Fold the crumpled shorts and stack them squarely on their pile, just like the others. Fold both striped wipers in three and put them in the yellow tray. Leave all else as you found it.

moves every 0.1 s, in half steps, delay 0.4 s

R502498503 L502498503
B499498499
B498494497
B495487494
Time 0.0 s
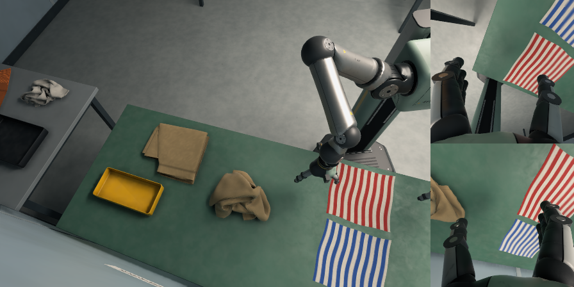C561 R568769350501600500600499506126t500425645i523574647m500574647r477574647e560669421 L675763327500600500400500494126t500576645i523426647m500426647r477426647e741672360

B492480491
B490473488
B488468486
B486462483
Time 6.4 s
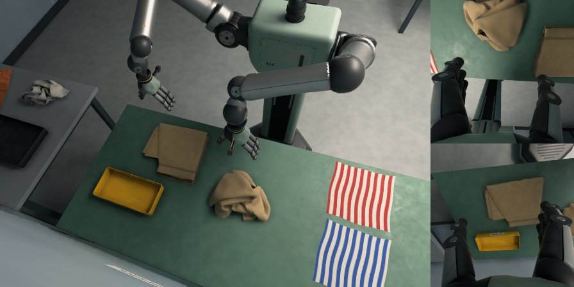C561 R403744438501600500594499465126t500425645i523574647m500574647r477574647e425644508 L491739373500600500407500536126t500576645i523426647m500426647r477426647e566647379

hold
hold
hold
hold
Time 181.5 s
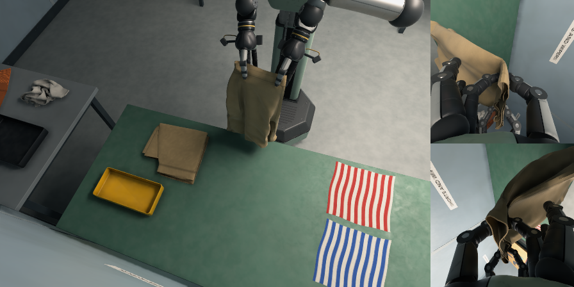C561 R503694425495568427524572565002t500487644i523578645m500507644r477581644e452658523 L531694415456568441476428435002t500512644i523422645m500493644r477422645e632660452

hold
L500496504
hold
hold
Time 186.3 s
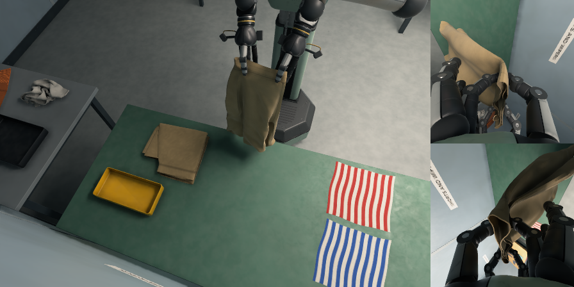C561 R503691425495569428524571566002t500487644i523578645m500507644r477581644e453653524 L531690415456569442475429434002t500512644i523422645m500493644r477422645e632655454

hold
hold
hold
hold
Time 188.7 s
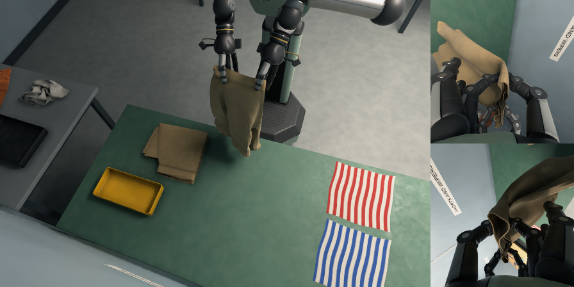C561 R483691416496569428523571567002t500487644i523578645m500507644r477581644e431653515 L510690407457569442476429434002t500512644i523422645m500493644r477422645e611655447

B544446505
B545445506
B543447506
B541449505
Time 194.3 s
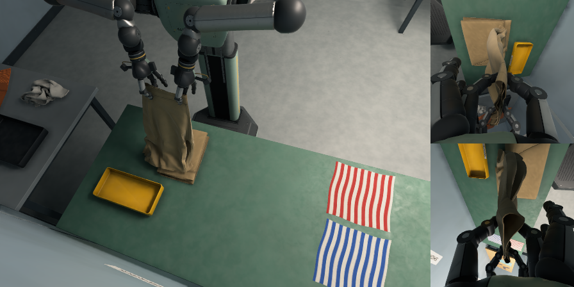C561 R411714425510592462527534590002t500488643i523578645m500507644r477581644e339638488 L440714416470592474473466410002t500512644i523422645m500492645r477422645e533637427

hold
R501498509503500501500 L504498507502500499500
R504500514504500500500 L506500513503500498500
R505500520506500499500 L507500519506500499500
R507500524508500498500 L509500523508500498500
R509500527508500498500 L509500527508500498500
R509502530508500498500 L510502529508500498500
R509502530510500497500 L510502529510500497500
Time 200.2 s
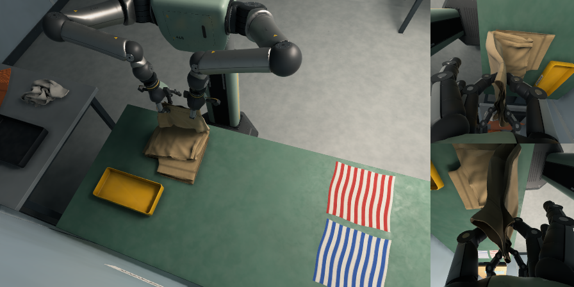C561 R418749433520598493529501596002t500488643i523578645m500508645r477581644e338656461 L447749425480598505471499404001t500511643i523422645m500492645r477422645e530656403

hold
hold
R494506490 L494504490
R487514475502500499500 L489514474502500499500
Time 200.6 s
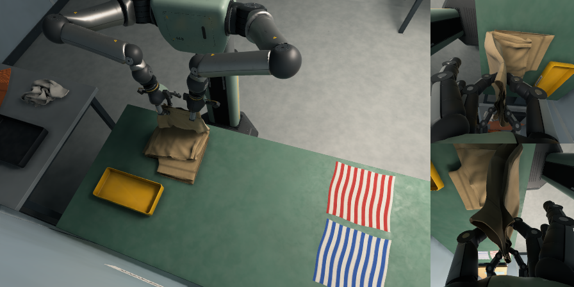C561 R418750431520598494529500596002t500488643i523578645m500508645r477581644e338657461 L447750422480598506471500404001t500511643i523422645m500492645r477422645e530657403

R481520465505500497500 L483522464506500499500
R477524458506500499500 L478524457506500499500
R476530454504500500500 L478530452503500498500
R478536452504502500500 L481536450503500498500
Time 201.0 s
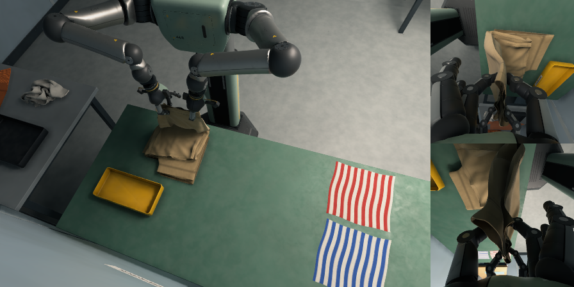C561 R417751430520598494529500596002t500488643i523578645m500508645r477581644e338657461 L446750422480598506471500404001t500511643i523422645m500492645r477422645e530657403

R481538453506502499500 L483538452506500499500
R482540455508500498500 L485540453508500498500
R484544454508500498500e519524474 L487546452508498498500e469524491
R486546454508500498500e524524471 L488548453508498498500
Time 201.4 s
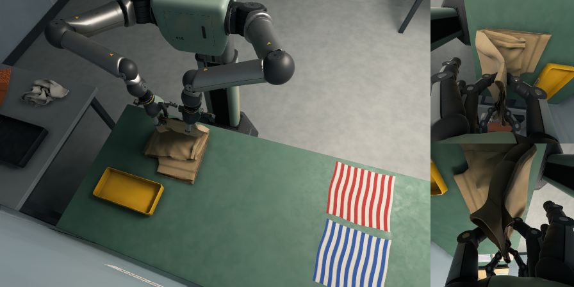C561 R413757420521598498529496596002t500488643i523578645m500508645r477581644e338662460 L442757412482598510471504405001t500511643i523422645m500492645r477422645e526661401

R488548458508500498500e528530469 L490548457508500498500
R487550459508500498500e531530470 L491550459508500498500
R489552462508500498500 L492554460508500498500
R488554465508500498500 L493556465508500498500
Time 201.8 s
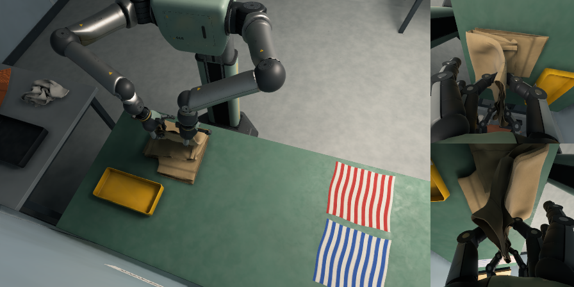C561 R409767410523597504529489595002t500488643i523578645m500508645r477581644e341667455 L438767401483597516471511405001t500511643i523422645m500492645r477422645e519667399

R487558468508502498500 L492558467510500497500
R490558471508502498500 L493558469510500497500
R493552476508500498500 L494554475508498498500
R493546481506500499500 L497546480506498499500
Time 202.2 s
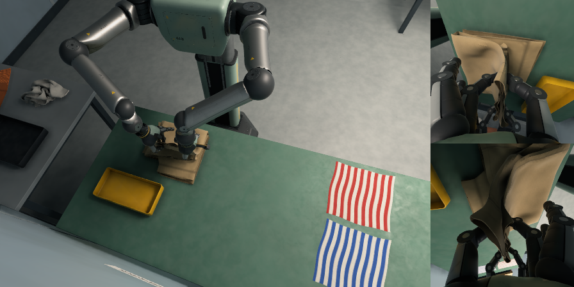C561 R407778401525596511528482594002t500488643i523578645m500508645r477581644e347674449 L435778392486596523471518406001t500511643i523422645m500492645r477422645e512674397

R494536487504500500500 L499536487504500500500
R496526493504500500500 L499526491
R499512498 L501514497502500499500
hold
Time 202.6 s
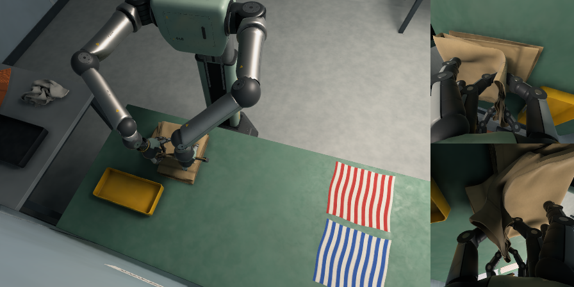C561 R405790394528595517528475593002t500488643i523578645m500508645r477581644e355682443 L433790386488595530472525407001t500511643i523422645m500492645r477422645e502683397

R499498503
L504498502
hold
hold
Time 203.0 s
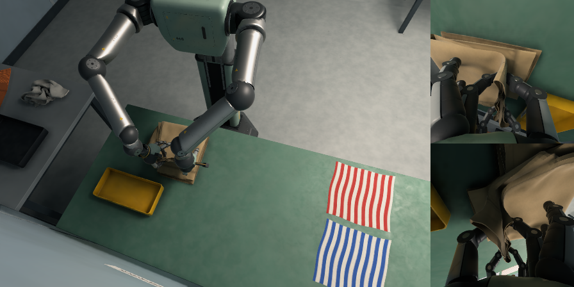C561 R404795392528594520528472592002t500488643i523578645m500508645r477581644e360687440 L433795384488594532472528408001t500511643i523422645m500492645r477422645e497688398

R499502503 L503502501
R499506498503500501500 L502506499503500498500
R497512495506500499500 L501514495507500496500
R496518493511502498500 L501518490510498497500
R495522491512502497500 L500520488510498497500
R495520489511500498500 L502520487510500497500
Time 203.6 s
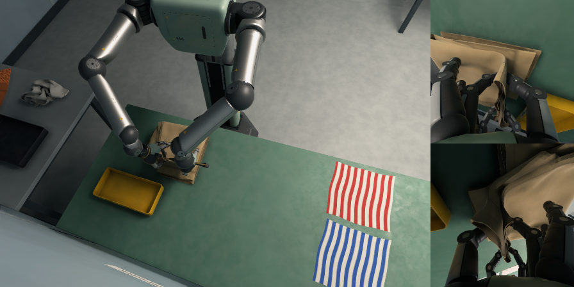C561 R404796392528594520528473592002t500488643i523578645m500508645r477581644e360687440 L433796384488594532472528408001t500511643i523422645m500492645r477422645e496688398

R497520490511500498500 L503522489510500497500
R497518490508500498500 L501520490510500497500
R496514493506500499500 L500514493508500498500
R497508495504500500500 L500508496
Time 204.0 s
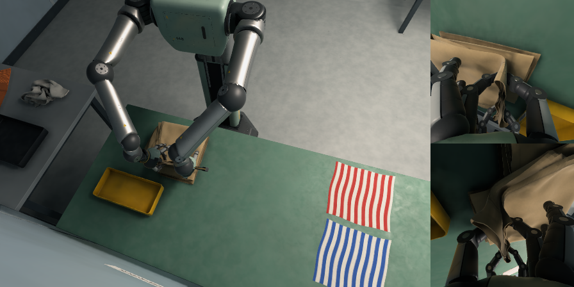C561 R403800390530592526527466590002t500488643i523578645m500508645r477581644e368692437 L432800382490592538473534410001t500511643i523422645m500492645r477422645e488693400

L502504499502500499500
hold
R500498504500500500500 L504498502
hold
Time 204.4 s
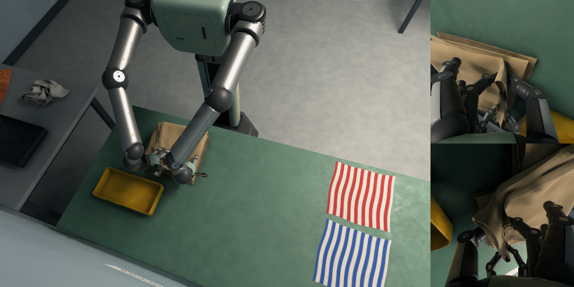C561 R403804388532589532526459587002t500488643i523578645m500508645r477581644e380699434 L432804379492589545473541413001t500511643i523422645m500492645r477422645e476700405

hold
hold
Rt500519490i500504499m500472482r500503498 Lt500482490i500496498m500529481r500496498
Rt500504497i500512494m500491494r500511493 Lt500497498i500486493m500509494r500487493
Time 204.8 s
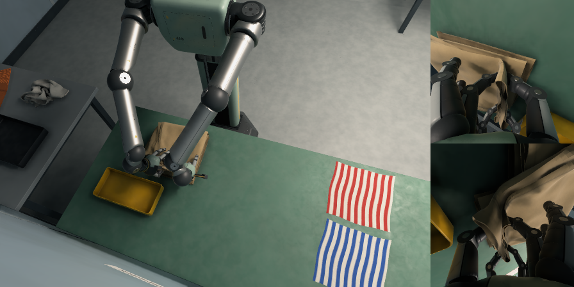C561 R403805387532589533526458587002t500488643i523578645m500508645r477581644e383700434 L431805379492589546474542413001t500511643i523422645m500492645r477422645e474702407

Rt500489501i500520488m500512501r500514492 Lt500512501i500482489m500489500r500481489
Rt500485502i500517488m500517502r500516488 Lt500516502i500486491m500483502r500483489
Rt500484502i500513490m500519503r500512491 Lt500517502i500490492m500482502r500487490
Rt500486501i500508494m500511501r500508493 Lt500517502i500491493
Rt500488501m500503500 Lt500515502m500496500
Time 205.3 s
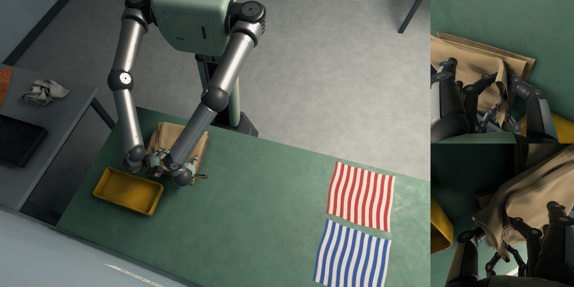C561 R403805387532589533526458587003t500488643i523585642m500509644r477587641e383701434 L431805378492589546474542413003t500512643i523413641m500491645r477414641e474702407

Rt500489501 Lt500514502m500501500
Lt500514502r500499499
Lt500513503
Rt500492502 Lt500513503
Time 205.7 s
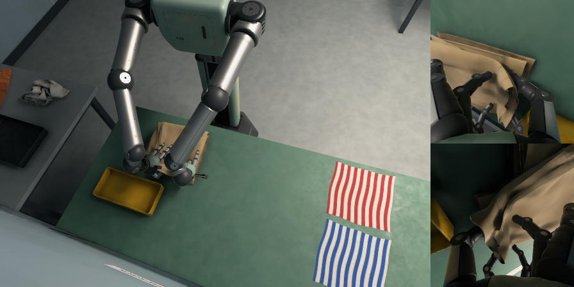C561 R403804387532589533526458587033t500475644i523602630m500526647r477601630e383700434 L432804378492589546474542413031t500522643i523399631m500473647r477399630e474702407

Lt500514503
hold
Rt500493502 Lt500514503
hold
Rt500493502 Lt500514503
R499502498498500501500 L501504497498500501500
R497498490494500501500 L497500490494500501500t500514503
R495494484490500503500t500494502 L495496484489500505500
R495488480488500503500t500501500 L496494482486500504500t500513503
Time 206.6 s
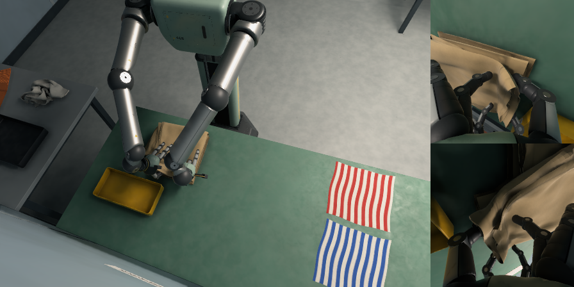C561 R402804387532589533526458587035t500472644i523603629m500525646r477602629e383700434 L432804378492589545474542413033t500526644i523397629m500475646r477398629e474702407

R495484477484500505500t500505499 L496486479484500505500t500497500
R494480478481500507500t500506499 L494480478483500506500t500490498
R495480484480500505500 L496478482481500507500
R494478487482500504500 L496480486482500504500
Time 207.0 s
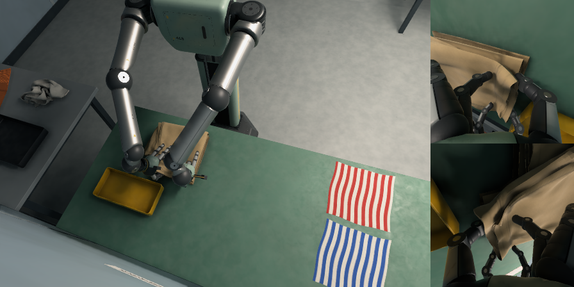C561 R401804385530591529527462589041t500467646i523603629m500525646r477602629e381699434 L431804376491591541473537411041t500534646i523397629m500475646r477398629e476700406

R496476493483500506500 L498474492482500504500t500496499
R500466500480500505500 L499466503483500506500t500498500
R503456510482500504500 L502456508481500507500
R506448513483500506500 L506448513483500506500
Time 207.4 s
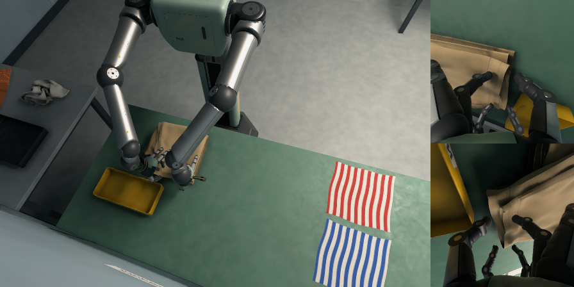C561 R400801379527595517528475593036t500472645i523603629m500525646r477602629e373694435 L429801370487595529472525407038t500530646i523397629m500475646r477398629e483695402

R507444515484500505500 L506444517484500505500
R506444517486500504500 L506444517484500505500
R506448522488500503500 L505448520489500505500
R507450526492500502500 L508450525495500503500
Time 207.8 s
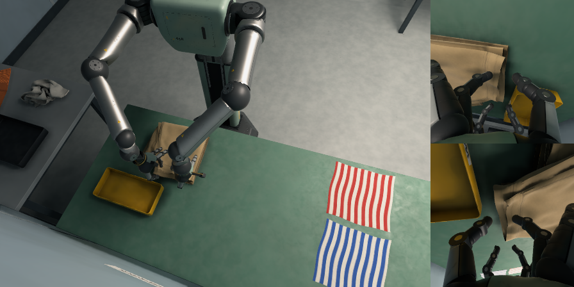C561 R399794378523597504529490595035t500473645i523603629m500525646r477602629e361686439 L429794369484597516471510405034t500527645i523397629m500475646r477398629e495687398

R509452530496500500500 L510452529496500500500
R512456535496500500500 L509454534494500501500
R512458539496500500500 L511458540
R512460542497500502500 L513460541497500502500
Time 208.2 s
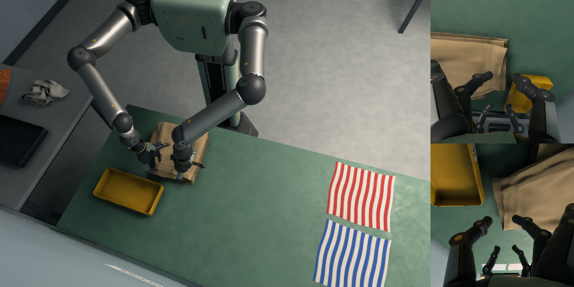C561 R401782381519598492529502596035t500473645i523603629m500525646r477602629e351678445 L430782372480598505471498404034t500527645i523397629m500475646r477398629e506679397

R512464539497500502500 L512464539497500502500
R512470535 L512470535496500500500
R510478529498500501500 L509478530
R507484524 L507484524e504486502
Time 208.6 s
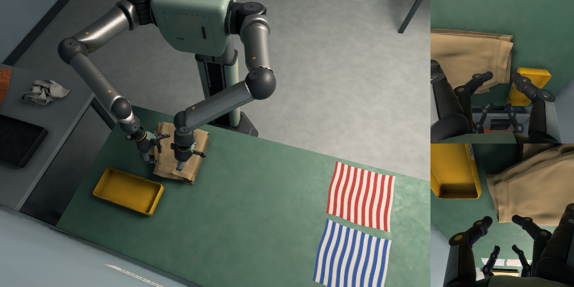C561 R403772388519598488529506595035t500473645i523603629m500525646r477602629e345672450 L432772379479598501471494404034t500527645i523397629m500475646r477398629e514673397

R504490514 L504490514500500500500
L501496506
hold
R501498502
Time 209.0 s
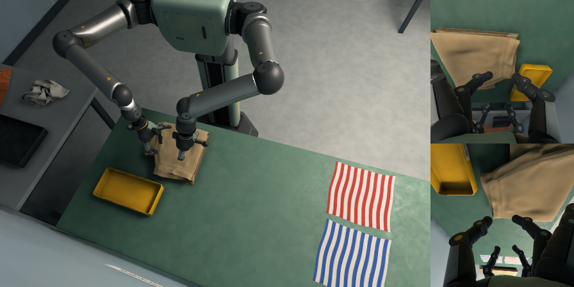C561 R405766395517597486529508595035t500473645i523603629m500525646r477602629e342669453 L434766386478597498471491405034t500527645i523397629m500475646r477398629e519669398

hold
hold
hold
B500504500
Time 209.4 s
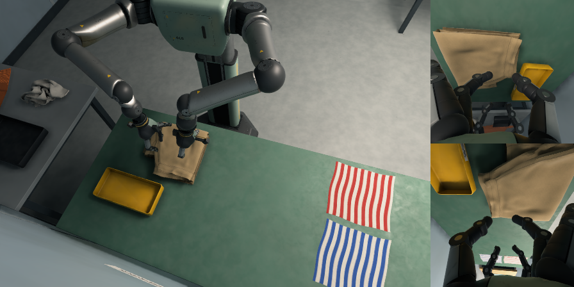C561 R405765396517598486529508595035t500473645i523603629m500525646r477602629e342668454 L434765388478597498471491405034t500527645i523397629m500475646r477398629e519668398

B501509500
R504498502498500501500 B501515499
B501520499
B501526499
R505498501500500500500 B501531499
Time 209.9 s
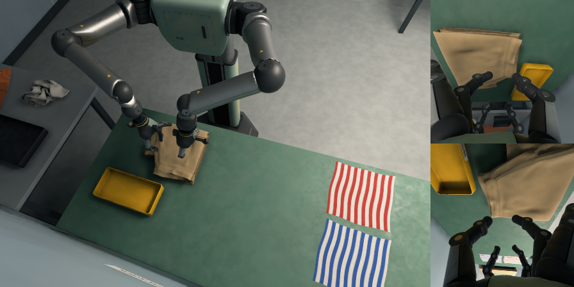C561 R405765396517597486529508595035t500473645i523603629m500525646r477602629e342668454 L435765388478598498471491405034t500527645i523397629m500475646r477398629e520668398

B501536499
B501541498
B502545498
B502550498
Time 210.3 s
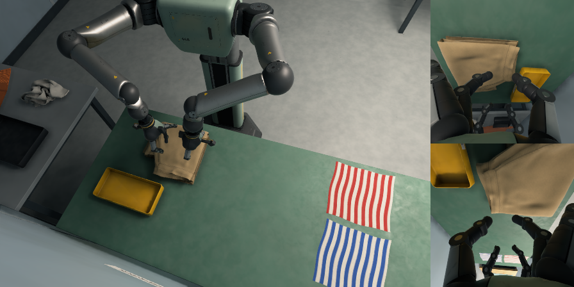C561 R413765394517597485529509595035t500473645i523603629m500525646r477602629e350668451 L442765385478598498471491405034t500527645i523397629m500475646r477398629e527668395

B502553498
B502557498
B502561498
B502564498
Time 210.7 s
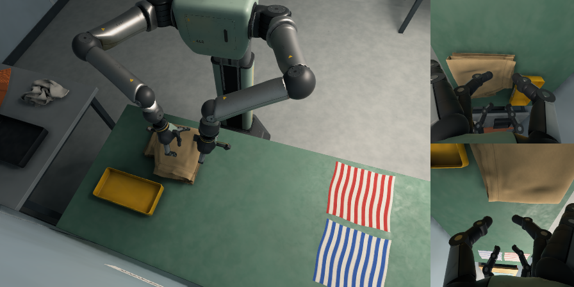C561 R429765388517597485530509595035t500473645i523603629m500525646r477602629e366668446 L458765379478598498471491405034t500527645i523397629m500475646r477398629e543668389

B502567497
B503569497
B503570497
B503571498
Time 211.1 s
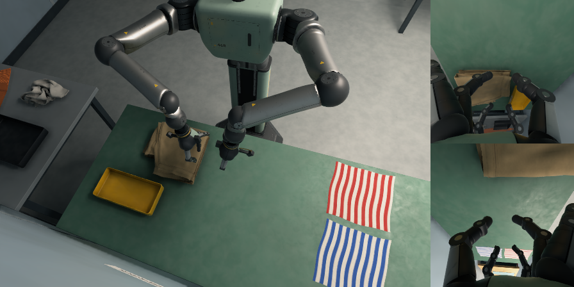C561 R451765381517597485531509595035t500473645i523603629m500525646r477602629e389668439 L480765371478598498470491405034t500527645i523397629m500475646r477398629e566668381

B503573497
B503574497
B502575497
B502573497
